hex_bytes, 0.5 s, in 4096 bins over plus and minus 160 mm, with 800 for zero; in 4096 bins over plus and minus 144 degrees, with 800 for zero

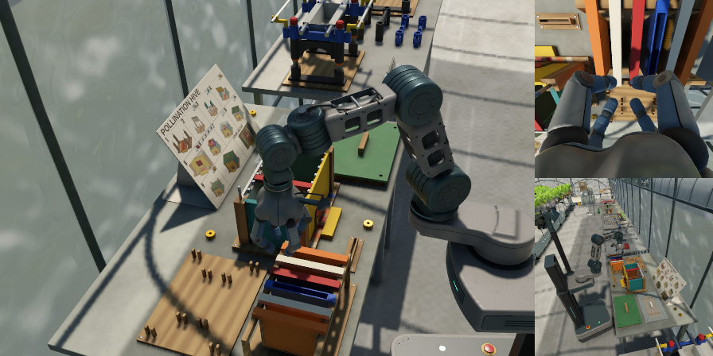R -27 864 848, 0 100 1, -90 0 -43, 39, tips 0 -29 158, 29 0 157, 0 29 157, -29 0 157. Base. Camera 1061, -4 62 78, 100 7 0

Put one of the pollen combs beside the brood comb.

D03A3C94C7FD802809C14800800800800800800800800800800800800800800800
